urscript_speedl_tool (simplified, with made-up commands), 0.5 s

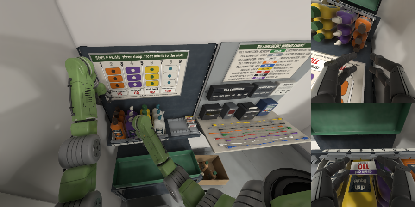R -78 665 411, -3 96 29, -99 1 -12, 64, tips 18 -40 147, 18 40 147, -18 42 146, -18 -42 147. L -312 396 489, -7 93 35, -93 7 -37, 29, tips 19 23 147, 18 -23 147, -18 -23 147, -18 23 147. Base. Camera 1691, 0 65 76, 100 0 0

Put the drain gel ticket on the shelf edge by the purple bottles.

right: speedl(in_tool([0.007, 0.164, 0.068, 0.01, 0.01, 0.02]), a=5)
right: rq_move(125)
right: set_thumb([0.000, 0.000, 0.000])
right: set_index([0.000, 0.000, 0.000])
right: set_middle([0.000, -0.004, 0.001])
right: set_ring([0.000, 0.005, 0.000])
left: speedl(in_tool([-0.001, 0.002, 0.001, 0.00, 0.00, 0.00]), a=5)
left: rq_move(196)
left: set_thumb([0.000, 0.000, 0.000])
left: set_index([0.000, 0.000, 0.000])
left: set_middle([0.000, 0.000, 0.000])
left: set_ring([0.000, 0.000, 0.000])
set_base([0.000, 0.000, 0.000])
